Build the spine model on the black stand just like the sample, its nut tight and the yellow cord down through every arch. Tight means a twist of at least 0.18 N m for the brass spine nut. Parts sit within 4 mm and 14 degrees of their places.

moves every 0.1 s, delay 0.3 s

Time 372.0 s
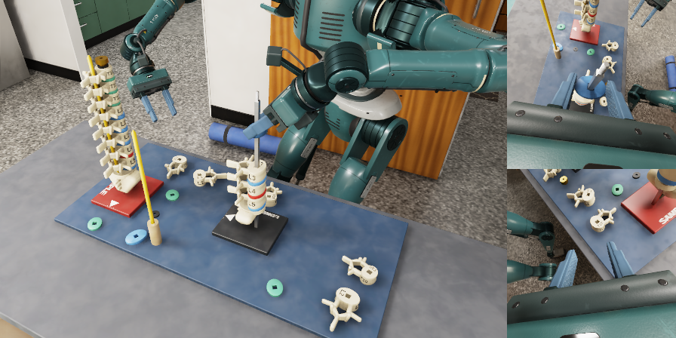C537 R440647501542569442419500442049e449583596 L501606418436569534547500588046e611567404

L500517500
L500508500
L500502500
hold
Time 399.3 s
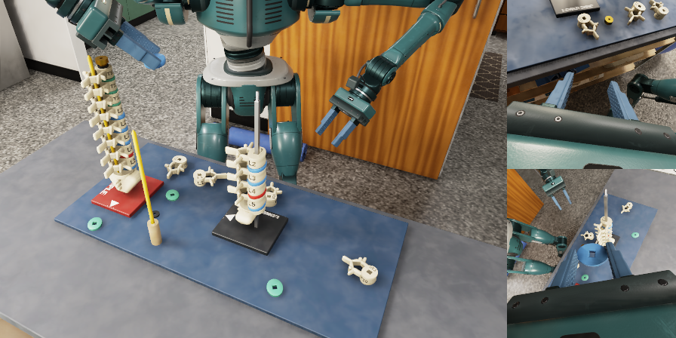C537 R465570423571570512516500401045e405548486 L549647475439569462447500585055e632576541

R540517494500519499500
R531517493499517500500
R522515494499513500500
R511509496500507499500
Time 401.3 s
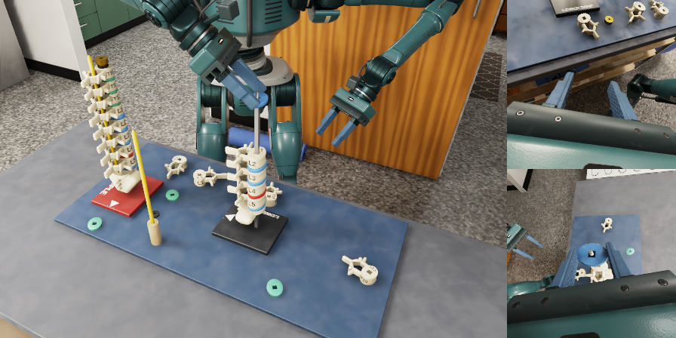C537 R504591417570569483477500403045e415547482 L549647475439569462447500585055e632576541

R499542500
R500531500
R499519500
R499509500
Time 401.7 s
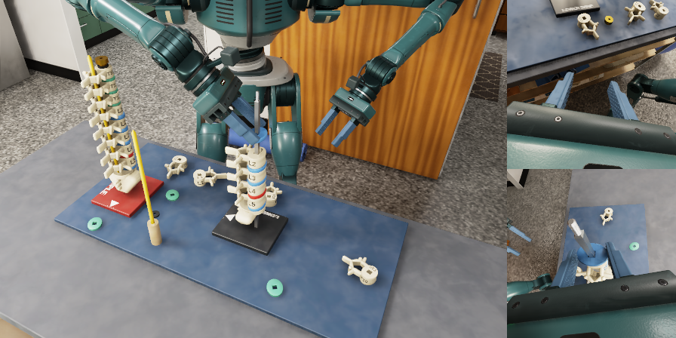C537 R504610417570570483477500403045e414557479 L549647475439569462447500585055e632576541

hold
hold
R500502500500500500510
R500502500500500500509
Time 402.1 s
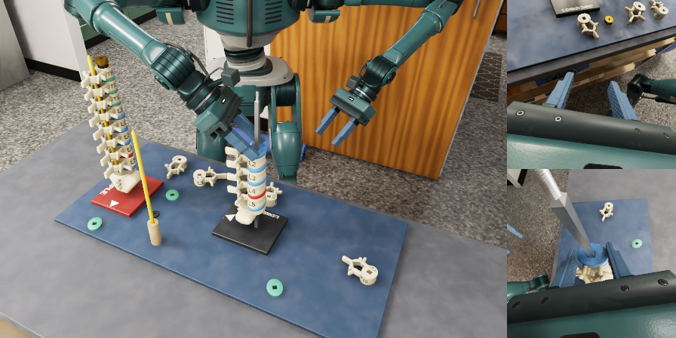C537 R504615417570569483477500403045e414560479 L549647475439569462447500585055e632576541

R500500500
hold
R494493502
R483483504e487487508
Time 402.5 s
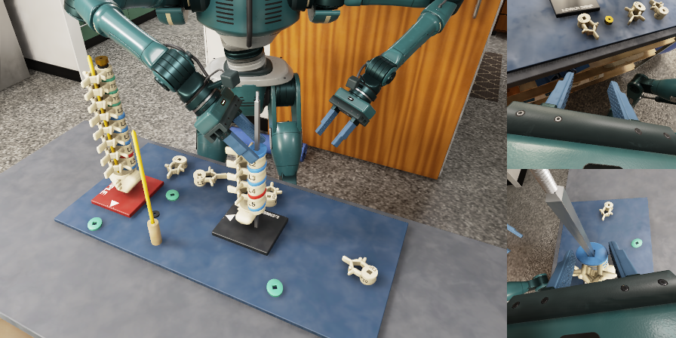C537 R504616417570569483477500403054e414560479 L549647475439569462447500585055e632576541

R476472507
R475465510
R481459513500502500500
R490453516500504500500
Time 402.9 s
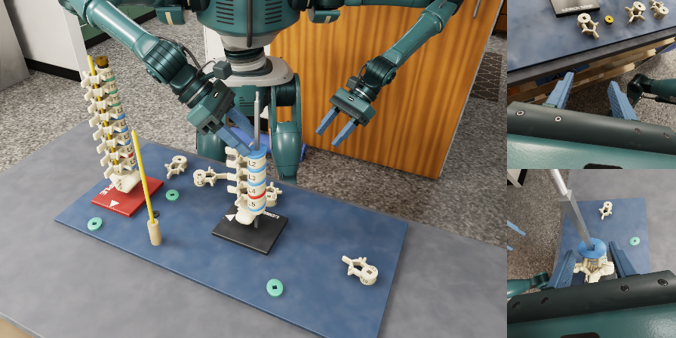C537 R499611418570569483477500403054e411557480 L549647475439569462447500585055e632576541

R496451519500505501500
R498451521501506501500e493467522
R497452522501508500500e494465526
R497452523500510500500
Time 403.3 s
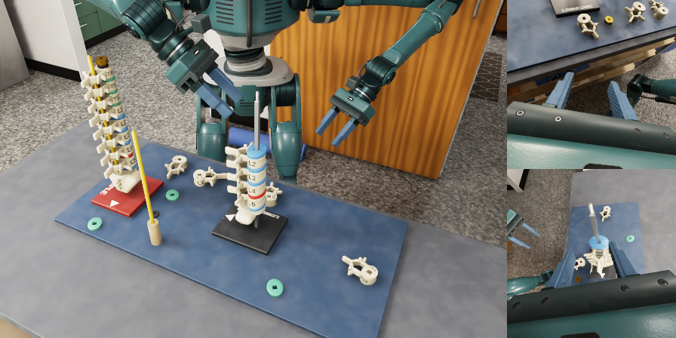C537 R492589425569569479471499404054e402544490 L549647475439569462447500585055e632576541

R497457525500513500500
R496466525500517500500
R495479523500519500500
R496491520500519500500e502476530
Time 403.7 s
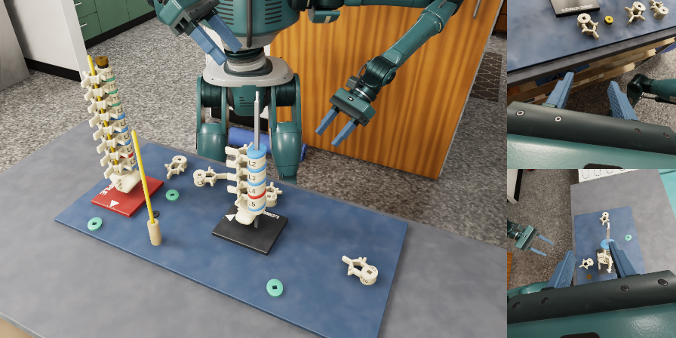C537 R491569436565570469457500410054e399529503 L549647475439569462447500585055e632577541

R496503516501519500500e504483522
R496513513501519500500e508483518
R496519511500519500500e513483516
R495524509500519500500e518483513
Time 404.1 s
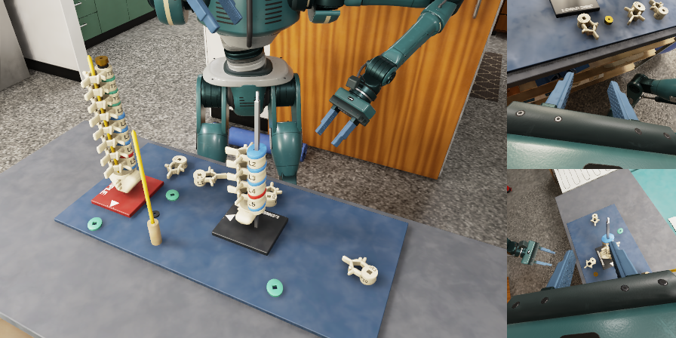C537 R489563444555569454436499423054e399519514 L549647475439569462447500585055e632577541

R494529508500520499500e522484508
R494532507500520499500e522488500
R494534506500519500500e520495489
R494537505500520500500e517504477
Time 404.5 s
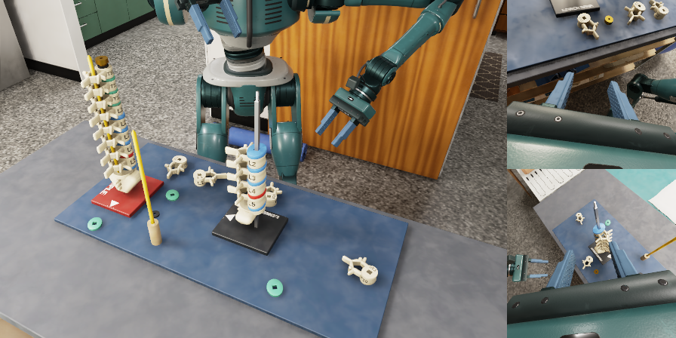C537 R487574449537570439415500448054e407510522 L549647475439569462447500585055e632576542

R494538504500520499500e515511468
R493538504500520499500e515517462
R493539504500519499500e521517462
R493540504500519499500
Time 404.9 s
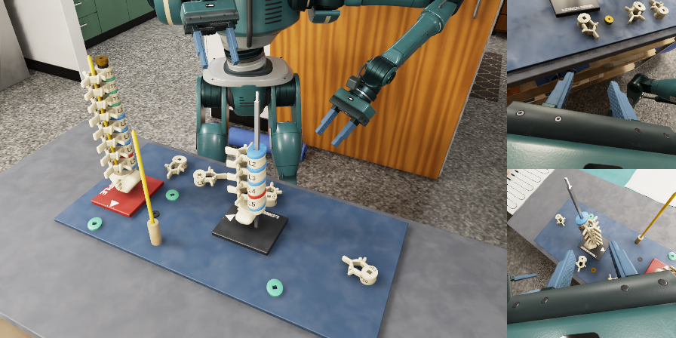C537 R484588451520570431404499471054e414510517 L549647475439569462447500585055e632577542

R492540503500519500500
R492541503500520500500
R491540503500520500500e537522474
R491540504500519500500e528530472
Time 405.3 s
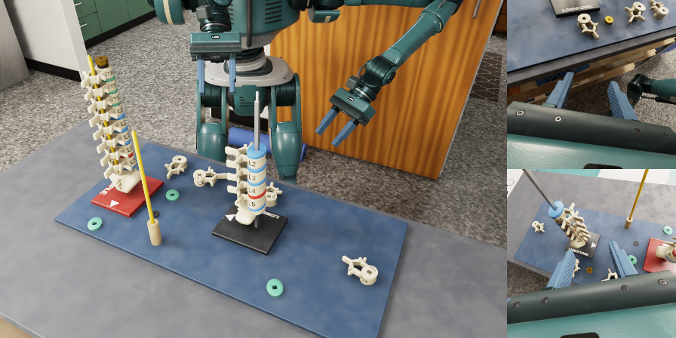C537 R481608453498570428400500503054e427518498 L549647475439569462447500585055e632576541

R491538504500519500500e515542468
R490537503500519500500e507549469
R490537503500519500500e503551473
R490535504500519500500e501552478
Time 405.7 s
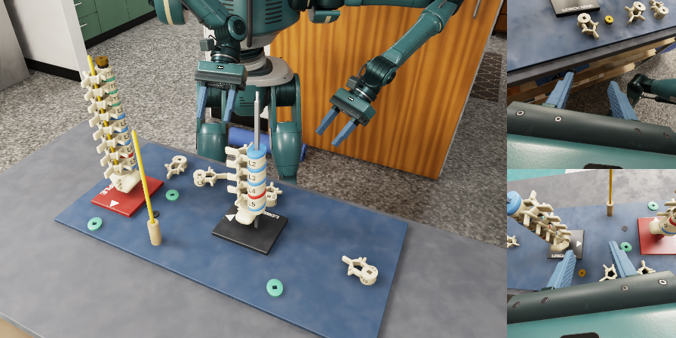C537 R477625455477569432405500532054e438532485 L549647475439569462447500585055e632576542

R489533504500519500500e501547484
R489532504500519500500e504538489
R489530504500519500500
R489527505500519500500
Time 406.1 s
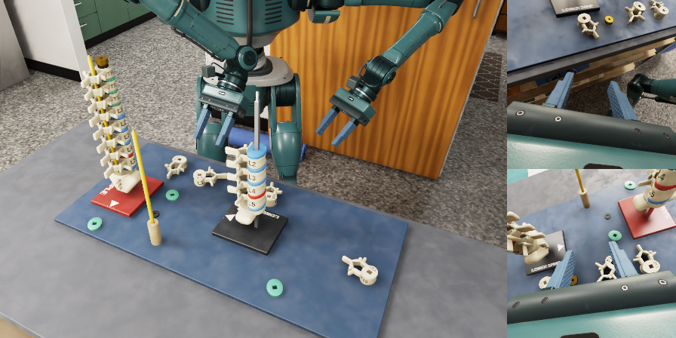C537 R473639456460569440416500555054e439549477 L549647475439569462447500585055e632577542

R488525505500518500500
R488523505500518499500
R489519505500517499500
R490513504500515500500
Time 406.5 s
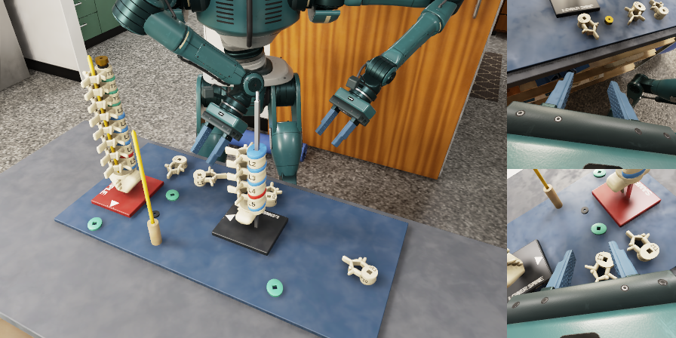C537 R467653458443569456438500579054e441567473 L549647475439569462447500585055e632576541

R493508503500510500500
hold
hold
hold
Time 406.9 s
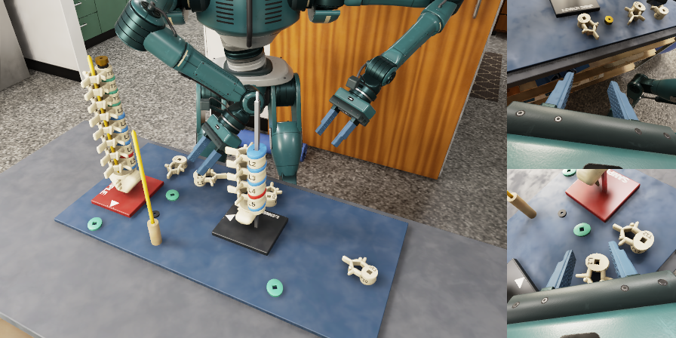C537 R463659460435569469457500590054e441573472 L549647475439569462447500585055e632576541

hold
R502504501500496500500
R504509502500493500500
R504514503500495500500e502512500
R502517501500498500500e499521501
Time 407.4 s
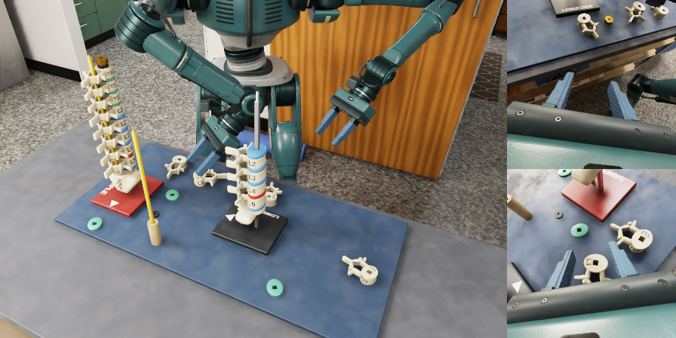C537 R463659460435570469457500590054e441573472 L549647475439569462447500585055e632576541

R500514500500499500500e498517501 Le500499500
R500510500
hold
hold
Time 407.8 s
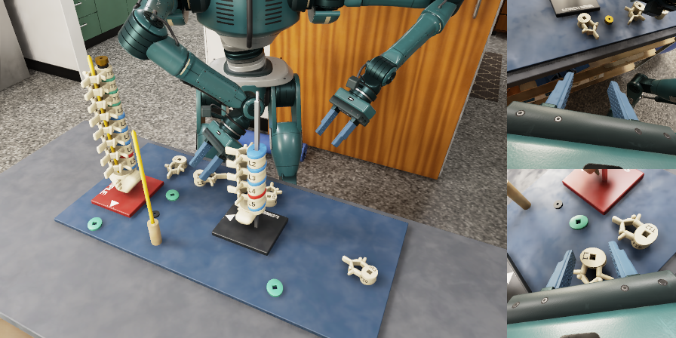C537 R465665461437569465451500587054e441580473 L549647475439569462447500585055e632576541

hold
R500500500500500500478
hold
hold
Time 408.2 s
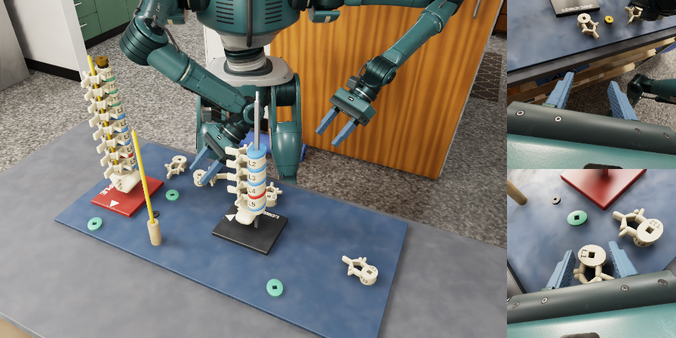C537 R465667461437570464451500587054e441581473 L549647475439569462447500585055e632577542

hold
R500498500
R501485500
R503472498500498500500
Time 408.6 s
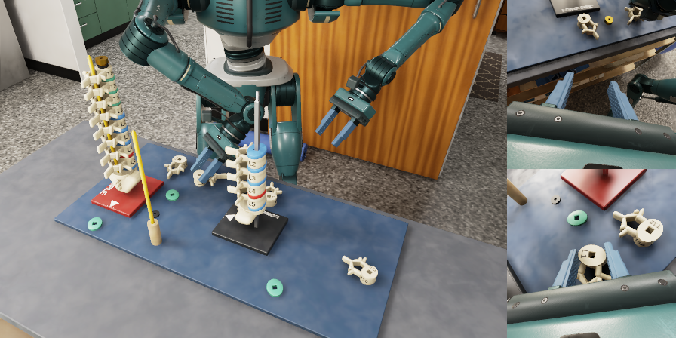C537 R465667461437569464451500587040e441581473 L549647475439569462447500585055e632577542

R513472493500492500500
R523478487500485500500
R528482485500482500500
R527483486500481500500
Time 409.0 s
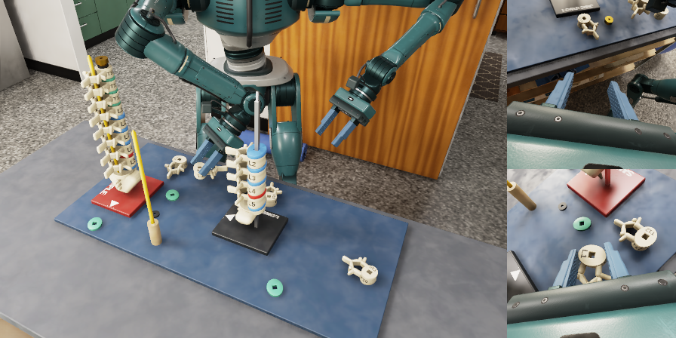C537 R467658460440570461446500584041e440574472 L549647475439569462447500585055e632577541

R524484488500481501500
R522484490500481500500
R520484492500481500500
R517483493500481500500
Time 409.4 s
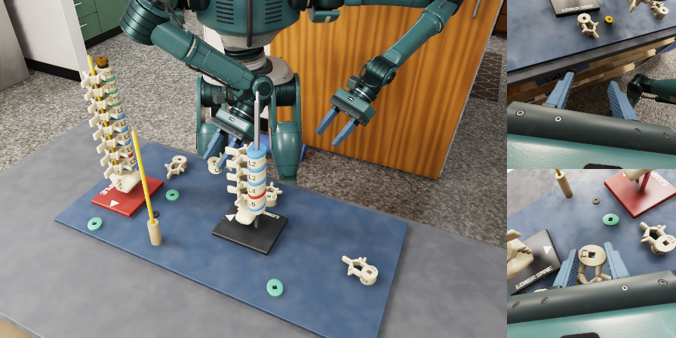C537 R479650454452570446425500566041e445568473 L549647475439569462447500585055e632577541

R515483494500482500500e495480503
R513483495500482500500e493479504
R510483497500482500500e489480504
R508482498500481500500e485481505
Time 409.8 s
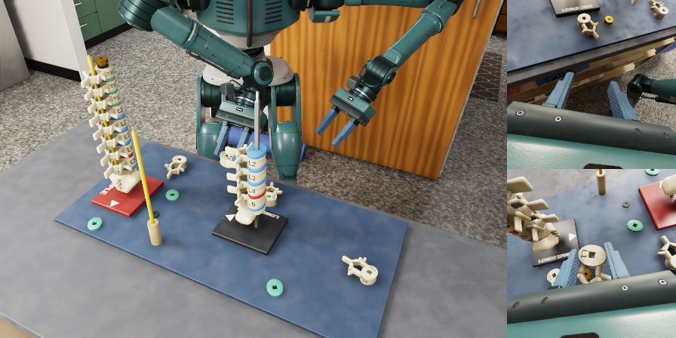C537 R486643450470570435409500542041e444560474 L549647475439569462447500585055e632577542

R506482500500481500500e481480506
R504482501500481500500e478481507
R502481501500482500500e475481508
R500481501500482499500e472480511
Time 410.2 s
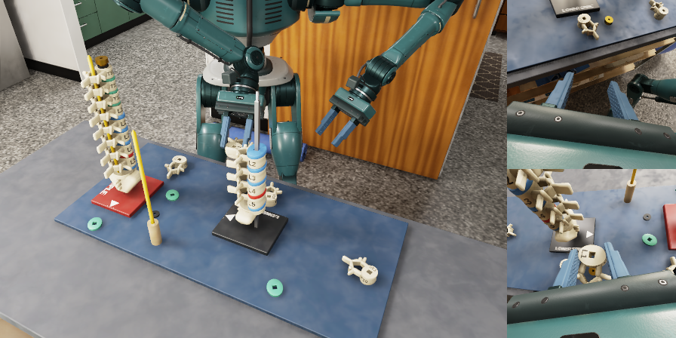C537 R490636450489570429401500515041e438551476 L549647475439569462447500585055e632577542

R497481502500481500500
R496480502500481500500
R495479502500482500500
R494479501500482500500e455498518
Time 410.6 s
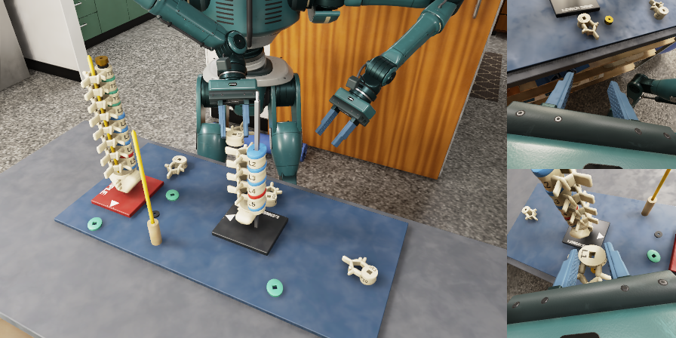C537 R490627450510570429401500486041e426543481 L549647475439569462447500585055e632577542

R493478500500481500500e450508519
R492478499500481500500e454506522
R492478497500482500500e461503524
R493477495500482501500e468500525
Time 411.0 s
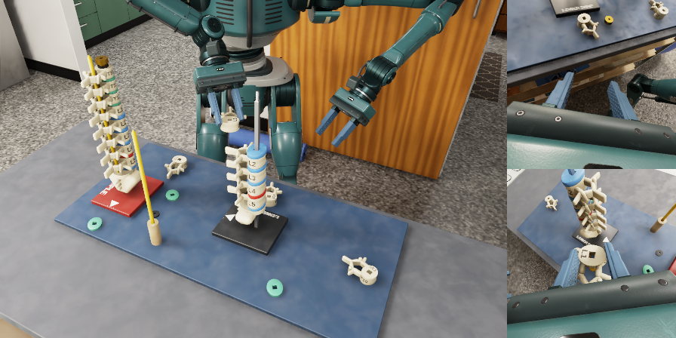C537 R488618451529570434409500459041e407541489 L549647475439569462447500585055e632577542

R493476493500481501500e474499524
R494475491500481500500e478501520
R495475488500481500500e485503514
R497474484500481500500e489508507
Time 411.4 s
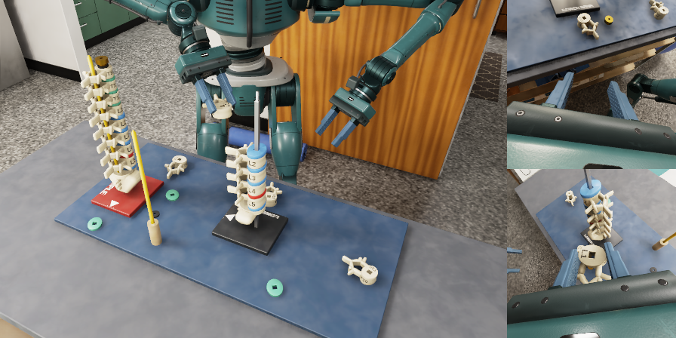C537 R484608449546570445424500435041e392542499 L549647475439569462447500585055e632577542

R499474481500481501500e493517497
R501474479500481501500
R504473475500481500500
R507471471500481500500
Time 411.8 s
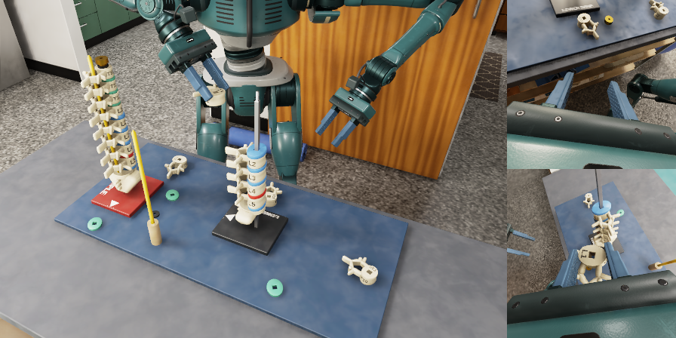C537 R483598443558569458441500419041e387543503 L549647475439569462447500585055e632577542

R509471467500480500500
R511471465500481500500
R512475467499485499500
R510481473499489499500
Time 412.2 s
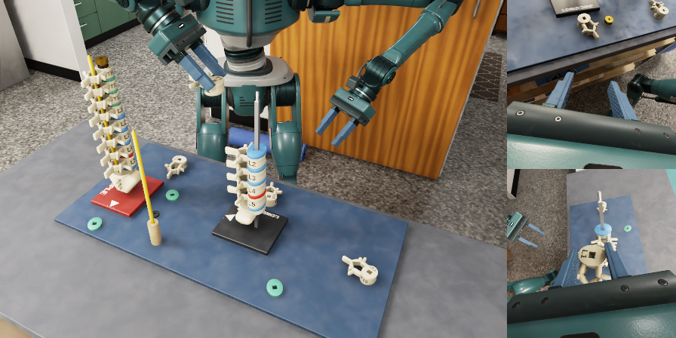C537 R485584429568570479470500405041e394551493 L549647475439569462447500585055e632577542

R505489484499494500500
R502496494
hold
R499500500500500500500
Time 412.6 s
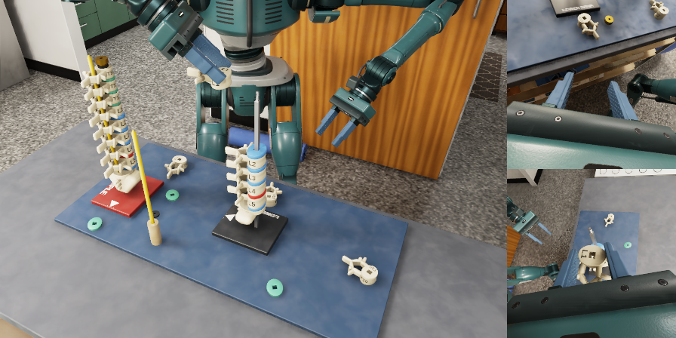C537 R489576418572569491487501401040e406552484 L549647475439569462447500585055e632577542

hold
R500500500
R502500500
R513500500
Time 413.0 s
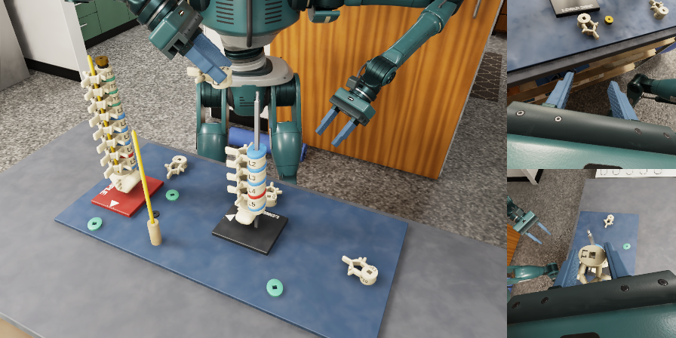C537 R489575418571569491488500401040e408552483 L549647475439569462447500585055e632577542

R525501499500501500500
R532501498500502500500
R531501498
R521504499500501500500
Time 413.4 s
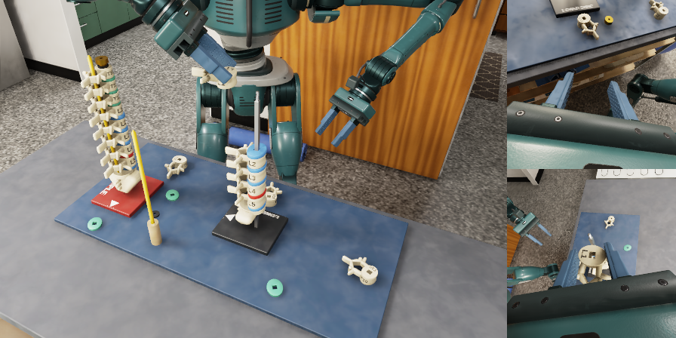C537 R495576418571569491487500401040e411552482 L549647475439569462447500585055e632577542

R510507500
R503510500
R501513500
R500519500e496505500
